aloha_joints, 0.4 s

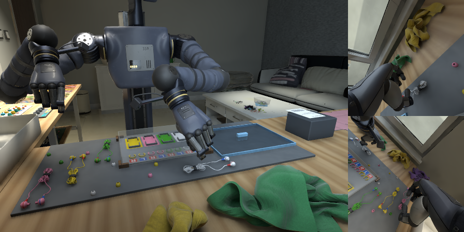R joints 37 55 -19 124 56 -93 30, 493 -279 162, 0 0 -100, 98 18 0, 14, tips 17 26 106, 17 67 108, 6 44 74, -10 40 66, -21 39 60. L joints 67 8 -68 73 21 -93 48, 655 55 60, 0 35 -94, -100 -1 0, 14, tips 17 -26 107, 18 -68 108, 6 -43 75, -10 -40 66, -21 -39 59. Torso joints 550. Base. Camera 1110 -147 324, -91 28 -30, 29 96 -2
[1.163, 0.140, -1.192, 1.278, 0.366, -1.623, 0.833, 0.15, 0.017, -0.026, 0.107, 0.018, -0.068, 0.108, 0.006, -0.043, 0.075, -0.010, -0.040, 0.066, -0.021, -0.039, 0.059, 0.651, 0.953, -0.325, 2.169, 0.984, -1.625, 0.526, 0.15, 0.017, 0.026, 0.106, 0.017, 0.067, 0.108, 0.006, 0.044, 0.074, -0.010, 0.040, 0.066, -0.021, 0.039, 0.060, 0.550, 0.000, 0.000, 0.000]

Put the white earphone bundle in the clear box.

[1.142, 0.144, -1.197, 1.277, 0.351, -1.610, 0.849, 0.15, 0.018, -0.027, 0.107, 0.018, -0.068, 0.108, 0.006, -0.043, 0.075, -0.010, -0.040, 0.066, -0.021, -0.039, 0.059, 0.652, 0.952, -0.325, 2.169, 0.984, -1.626, 0.526, 0.15, 0.018, 0.026, 0.106, 0.017, 0.067, 0.108, 0.006, 0.044, 0.075, -0.010, 0.040, 0.066, -0.020, 0.039, 0.060, 0.550, 0.000, 0.000, 0.000]
